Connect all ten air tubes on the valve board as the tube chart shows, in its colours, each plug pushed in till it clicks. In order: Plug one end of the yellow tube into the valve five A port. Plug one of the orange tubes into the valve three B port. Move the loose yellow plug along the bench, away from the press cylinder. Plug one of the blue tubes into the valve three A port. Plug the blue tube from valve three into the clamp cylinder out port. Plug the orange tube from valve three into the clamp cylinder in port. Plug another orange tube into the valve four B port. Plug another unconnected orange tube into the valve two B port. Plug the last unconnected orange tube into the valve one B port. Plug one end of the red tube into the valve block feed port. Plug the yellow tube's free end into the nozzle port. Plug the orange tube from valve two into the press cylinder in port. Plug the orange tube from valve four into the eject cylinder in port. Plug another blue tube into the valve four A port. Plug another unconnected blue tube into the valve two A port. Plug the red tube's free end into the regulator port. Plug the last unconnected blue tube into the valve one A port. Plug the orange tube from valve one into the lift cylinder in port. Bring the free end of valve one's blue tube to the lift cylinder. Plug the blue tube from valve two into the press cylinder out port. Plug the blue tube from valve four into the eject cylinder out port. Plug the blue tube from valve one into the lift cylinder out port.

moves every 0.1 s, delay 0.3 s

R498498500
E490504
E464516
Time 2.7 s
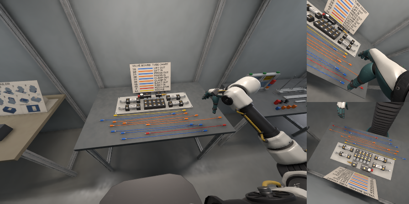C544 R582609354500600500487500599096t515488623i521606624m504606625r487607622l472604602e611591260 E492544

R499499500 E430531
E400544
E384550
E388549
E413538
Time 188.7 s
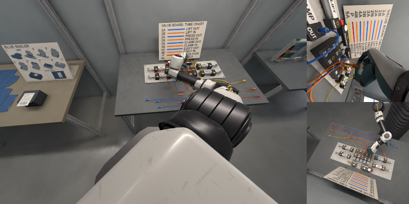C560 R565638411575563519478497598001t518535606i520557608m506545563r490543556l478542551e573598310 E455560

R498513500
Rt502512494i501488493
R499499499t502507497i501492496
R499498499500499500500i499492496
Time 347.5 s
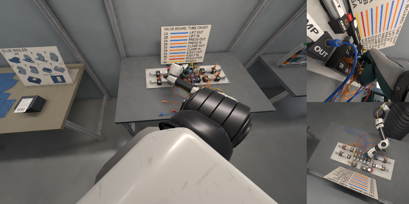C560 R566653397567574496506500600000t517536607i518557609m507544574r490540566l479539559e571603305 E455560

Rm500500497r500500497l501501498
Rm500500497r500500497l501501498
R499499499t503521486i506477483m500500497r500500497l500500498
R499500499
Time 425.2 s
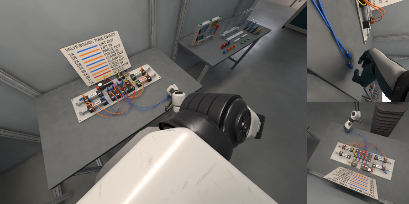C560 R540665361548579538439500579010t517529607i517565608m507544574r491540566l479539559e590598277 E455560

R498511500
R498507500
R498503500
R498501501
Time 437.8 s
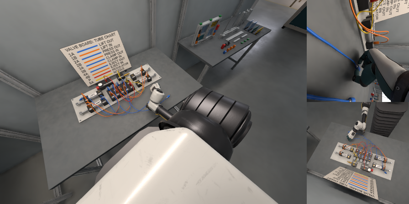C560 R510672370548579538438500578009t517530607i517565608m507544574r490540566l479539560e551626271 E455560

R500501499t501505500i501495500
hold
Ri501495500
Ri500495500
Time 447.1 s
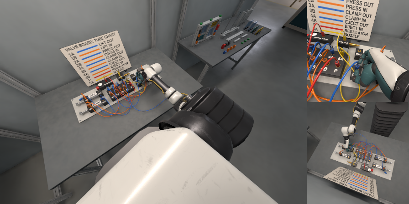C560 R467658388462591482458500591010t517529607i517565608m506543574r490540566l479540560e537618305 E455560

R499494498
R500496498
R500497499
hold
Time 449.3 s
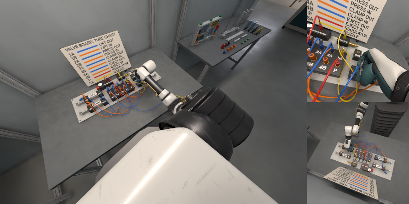C560 R467655388476597489458500591002t517533607i519557609m506543574r490540566l479539560e533619304 E455560

Rt503522486i504479485m500500497r500500497l501500497
Rm500500497r500500497
Rm500500497r500500497l500500498
Rm500500497r500500497l500500498
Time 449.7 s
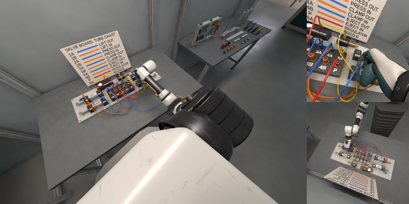C560 R467655388476597489458500591002t518533607i519557609m507543571r490540563l479539557e533619304 E455560

R500500498
R500501498m500500497r500501497l500501498
R500503498
R500505499
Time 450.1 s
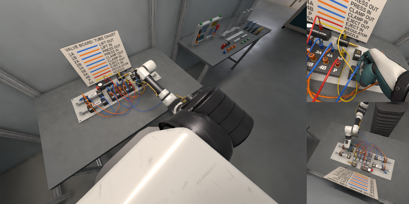C560 R467655388476597489458500591002t518533607i519557609m507544567r490540559l479539554e533619304 E455560

R501508498m500501498r500501499l500501499
R501510498
R501512498499500499500
R501514498t502522486m500501499r499501499l500501499
R501516498
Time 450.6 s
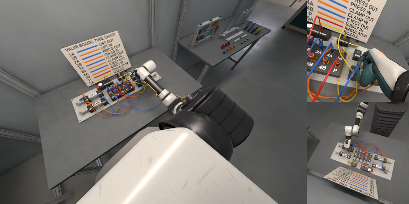C560 R467655388476596490458499591002t518534607i519557609m507544564r490541557l478541552e533619304 E455560

R501517498
R501518497
hold
hold
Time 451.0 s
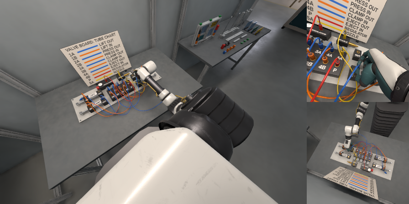C560 R467656389476596490458498591003t518534606i519557608m507545563r490542556l478542551e532619305 E455560

R501518497
R502519497
R502519497
R502520497
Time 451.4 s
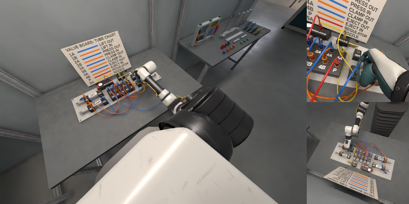C560 R467656389475596491458498591003t518534606i519558608m507545563r490542556l478542551e532619305 E455560

R502521496
R502521496
hold
hold
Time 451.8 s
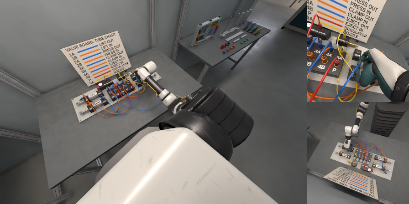C560 R467656390475596491458498591003t519534605i519558607m507545563r490542556l478542551e532619306 E455560

R501509497t501511495i502488495
R500499498t500500501i500499500
R499496499t500498500i500502500
R499494499t500495499i499504500
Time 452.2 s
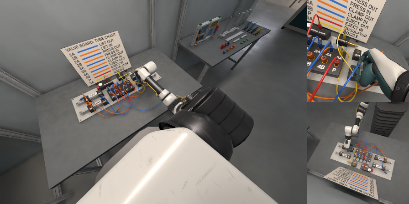C560 R467656390475596491458498591003t519534605i519558607m507545563r490542556l478542551e532619306 E455560

R500489499i499505500
R501483499t499498500i499504500m500499503r500499502l500499502
R503473500502499498500t499500501i499503500m500498507r500499504
R507465500504497495500m500498507l501498505
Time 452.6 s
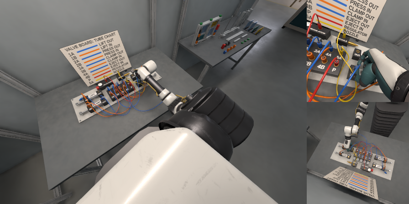C560 R468655388477597489458501591007t519530605i519561607m507545563r490542556l478542551e533619304 E455560

R518460495507496491500m500499507r500499506l501499503
R530462487509495488500m500500505l501498504
R542475477510494485500r500499505
R548489471511492484500r500500502l501499503
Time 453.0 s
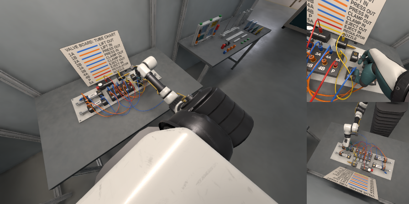C560 R470645389481598492456499590009t518529606i518564607m507543569r490541560l478540555e536617307 E455560

R550500469511492483500r500500502
R549503470511492483500m500500501
R547506471511493483500
R545509471511493483500l500500501
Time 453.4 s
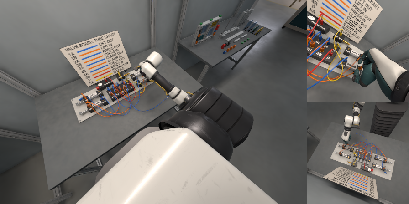C560 R487637381500600505448496585009t518529606i518564607m507543573r490540565l479539558e557613303 E455560

R544515471512492483500
R543521473511492484500
R542530475511492484500
R538536478510493485500
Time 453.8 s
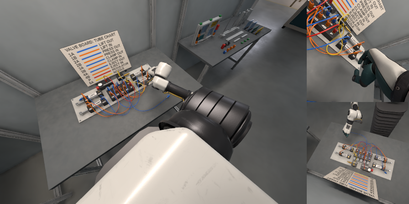C560 R506640370521595521439496579009t518529606i518564607m507543574r490540566l479539559e579602296 E455560

R533541481509495487500
R525539486508496489500
R517535490505497492500
R509527494
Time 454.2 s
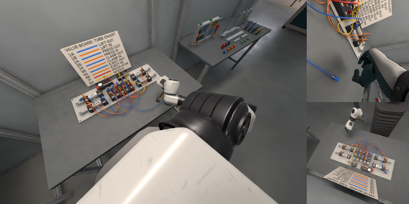C560 R522652362537585538431498572009t518529606i518564607m507543574r490540566l479539560e588599281 E455560

R503514497501499499500
R500505499
hold
hold
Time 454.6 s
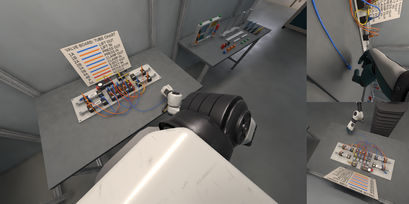C560 R529664359543579544428500570009t518529606i518564607m507543574r490540566l479539560e585605271 E455560

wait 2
R498499501
R498499502
R498499502
hold
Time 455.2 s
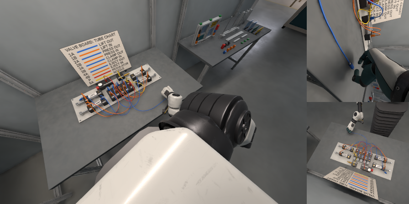C560 R529665358542579544428500569009t518529606i518564607m507543574r490540566l479539560e585605271 E455560

hold
hold
R498504499500501499500
R497510499
R497515499500502500500
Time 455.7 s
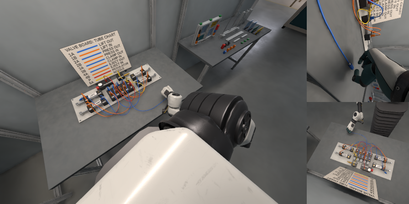C560 R529665359542579544428500569009t518529606i518564607m507543574r490540566l479539560e584605271 E455560

R497514499
R498512499
R498508500
hold
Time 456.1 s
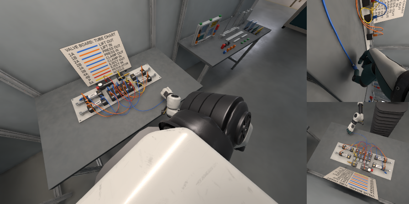C560 R529670358544579544430500571009t518529606i518564607m507543574r490540566l479539560e580610267 E455560

R499500500
hold
hold
hold
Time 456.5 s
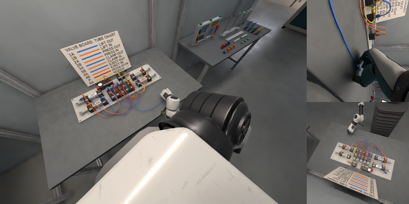C560 R529672358543579544429500571009t517530606i518564607m507543574r490540566l479539560e578611267 E455560

Rt500499501
hold
R499500500
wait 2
Rt500504501i500496501
R500501500
Rt500504500i500495500
Rt501503500i501495500
Ri501495500
Rt501498500i500499500
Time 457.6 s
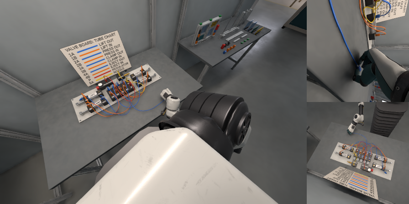C560 R529672359543579544429499571004t517533607i518562608m507543574r490540566l479539560e579611267 E455560

Rt500500498i500498498m500500498r500500498l500501498
Rt501501498i501497498m500500497r500500497l501500497
Rt501503499i501496499m500500497l501500497
Rm500500497r500500497l501500497
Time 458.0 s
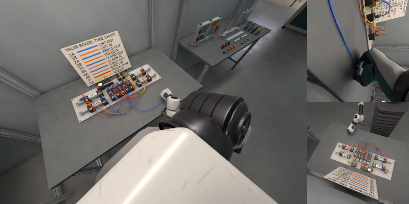C560 R529672359543579544429499571003t517533606i518560607m507543574r490540566l479539559e579611267 E455560

Rm500500497r500500497
R499497499t501506497i501493497m500500497l500500498
R499491499t501512494i502489494m500500497r500501497l500501498
R499479500499501501500t501514493i502487493m500500497
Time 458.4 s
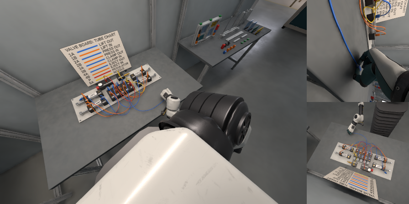C560 R529672359543579544429499571002t518534606i519559607m507543570r490540562l479539556e579611267 E455560

R499466501498502504500t501511495i502489495m500500497r500501497l500501498
R492457504496503507500t501506497i501493497m500500497r500501497l500501498
R480453508494504509500m500501498
R465459513492505512500t501508496i501492495m500501498l500501499
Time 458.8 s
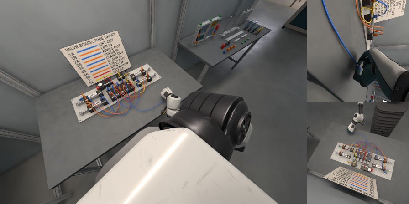C560 R529665358542580542430499572002t517534606i519558608m507543566r490541559l479540553e584606270 E455560

R453470518491506513500t501508497i501493496r500501499l500501499
R445481520491507515500t501507497m500501499
R442487519491507516500r500501499
R440488515490507517500r499501499
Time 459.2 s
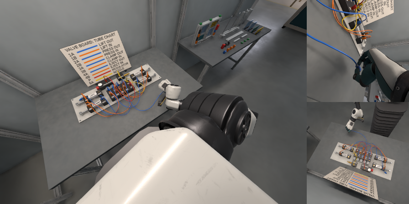C560 R518651362531590532435496576002t518534606i519558608m507544563r490542557l478541551e584603284 E455560

R441486509490507517500t500507497
R442482501490507518500
R446478494490507518500
R450476501490508518500
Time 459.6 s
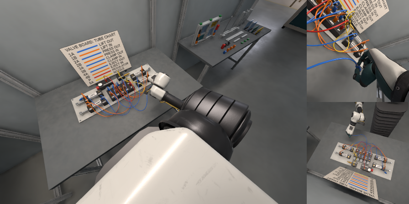C560 R495646368513598517444493583003t518534606i519558608m507545563r490543556l478542551e559619287 E455560

R456480518490508517500
R462485537490507517500
R467490549490507517500
R469493553491507517500t501509496i501491495
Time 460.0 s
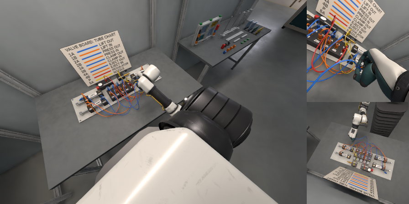C560 R475638370490599504455492589002t517534606i519558608m507545563r489543556l478542551e540624292 E455560

R469496553491507517500t502511495i502490494
R469503551492507516500t502512494i503488493
R471513548492507515500t502514493i503487492
R477526538494506513500t502515492i501486490
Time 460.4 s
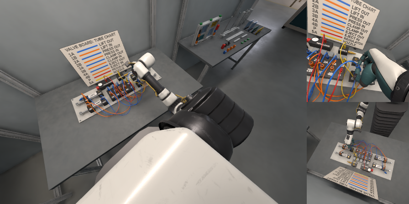C560 R461636388468595492464496593002t517534606i518558608m507545563r489543556l478542551e530618307 E455560

R486536524495505511500
R494538512497504507500
R498531504499503504500
R499520501500502502500
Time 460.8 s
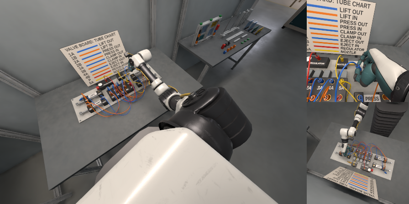C560 R451644403451586486472500596002t517534606i518558608m507545563r489543556l478542551e519612315 E455560

hold
Rt502510494i502489493
Rt501506497i501493496
hold
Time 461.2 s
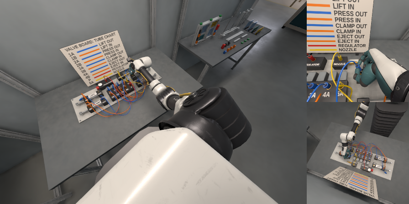C560 R450654405447584485474501597002t517534606i518558608m507545563r489543556l478542551e517611315 E455560

Rt501506497
hold
R501498498
R501497497
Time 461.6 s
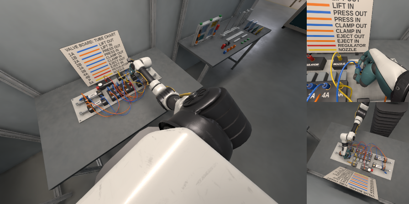C560 R450654405448584486474500597002t517534606i518558608m507545563r489543556l478542551e517611315 E455560

hold
hold
hold
R499501500
R499503500
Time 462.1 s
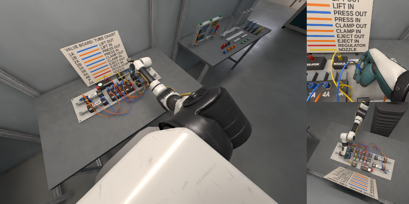C560 R451653405448584486474500597002t517534606i518558608m507545563r489543556l478542551e518612315 E455560

R499505500t501505498i501494496
R500504499
R501503499
R503501499i501495497
R506501500
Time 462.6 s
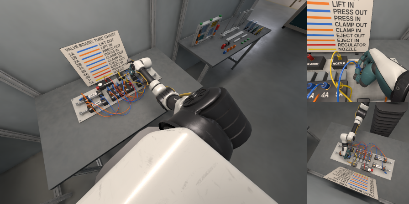C560 R451655405448584486474500597003t517534606i518558608m507545563r489543556l478542551e517611315 E455560

R508500500t500505498
R510500500t500506498i501494497
R510501500t500507497i502493496
R507503499t500509496i502491495
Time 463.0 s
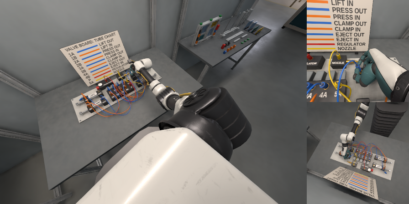C560 R452656406447584486474500597003t518534606i518558607m507545563r489543556l478542551e518611316 E455560

R503505498t500510496i502490495
Rt500511495i501490494
Ri501489494
hold
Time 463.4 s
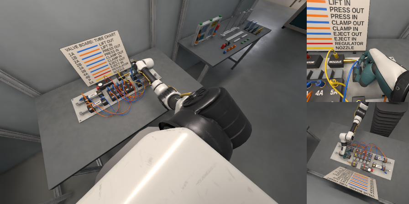C560 R454656406447584486475500597003t519534606i519558607m507545563r489543556l478542551e519611316 E455560

hold
hold
R500502497t501517491i503484491
Rt502521488i504482488
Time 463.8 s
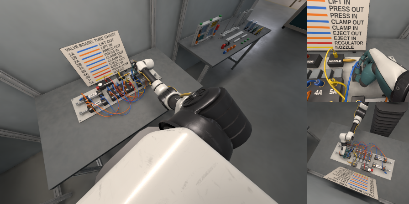C560 R454657406447584486475500597003t518533606i518558607m507545563r489543556l478542551e519611316 E455560

R500505497t502521487i504481487
R500509497
R500512497
R500514496
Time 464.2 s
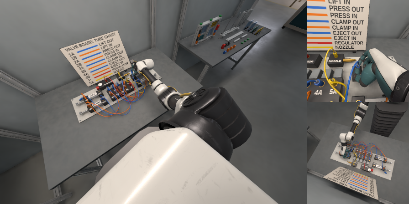C560 R454657406447584486475500597002t518534606i519558607m507545563r489543556l478542551e519611316 E455560

R500516496
R500518496
R500517497
R499517496
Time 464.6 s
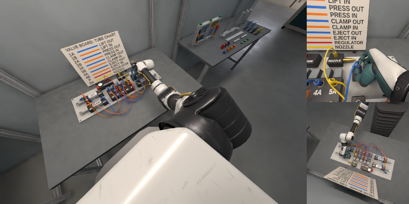C560 R454659407447584487475499597003t519534606i519558607m507545563r489543556l478542551e518611317 E455560

R499518496
R499517496
hold
hold
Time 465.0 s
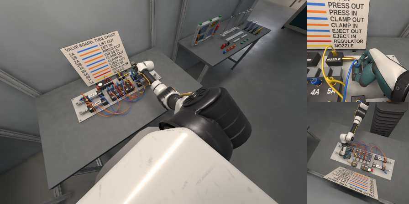C560 R454661407447584487475499597002t519534606i519558606m507545563r489543556l478542551e518611317 E455560

R499505497t500517491i502485492
R500498498t500506498i501494498
R500496499t500499500i500501500
R500494498t500496500i499503500
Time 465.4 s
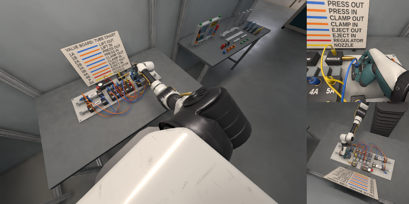C560 R454662408447584487475499597002t520534606i519558606m507545563r489543556l478542551e517611317 E455560

R502491498t500495501i499504500
R504486499
R508480500t499499499i499503500m500499504r500499502l500499501
R510472500t499501499i499503500m500498507r500498506l501498505
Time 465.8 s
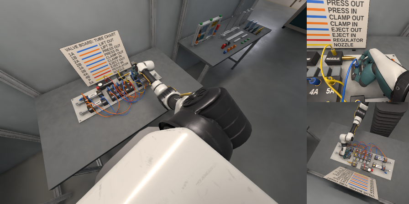C560 R455661406448584486475500597006t519531606i519559607m507545563r489543556l478542551e519611315 E455560

R514465495i499502501m500498508r500500505l500499504
R515462486t499500500m500500506r500499503l501498504
R514469474m500501504r500500502l501498503
R510478467i500501500m500501503r500500502l501499503
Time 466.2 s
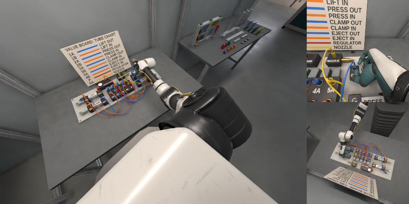C560 R458653406448584486475500597009t519529606i518563607m507543568r490541560l478540554e525612316 E455560

R507486469r500500502l500500503
R504490477r500500502
R502495487r500500502
R500497495r500500502
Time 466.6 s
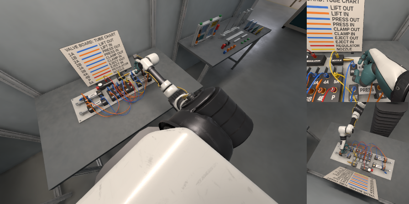C560 R463642397448584487475500597010t518529606i518564608m507544573r490541563l479539558e537615311 E455560

hold
Rr500499501
hold
B501502504
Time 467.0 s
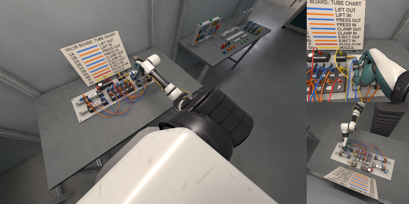C560 R464641393448584486475500597010t518529606i518565608m507544574r490541565l478539559e540615309 E455560

B504509515
B508519532
B512529548
B514536561
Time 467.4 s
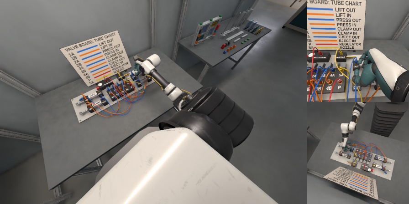C560 R463641393447584486475500597010t518529606i518565608m507544574r490540566l478539559e538615309 E455560

B516541569
B516543573
B516542572
B515539566
